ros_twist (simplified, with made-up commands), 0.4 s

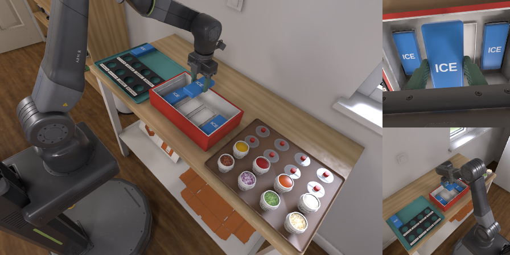R 575 -115 149, 0 1 -100, 0 -100 -1, 56. Base. Camera 55 -548 689, 48 42 -77, 72 -69 7

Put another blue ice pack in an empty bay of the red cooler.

twist: {linear: {x: -0.022, y: -0.110, z: -0.040}, angular: {x: 0.00, y: 0.00, z: 0.00}}
gripper: {position: 0.048}
cmd_vel: {linear: {x: 0.000, y: 0.000}, angular: {z: 0.000}}
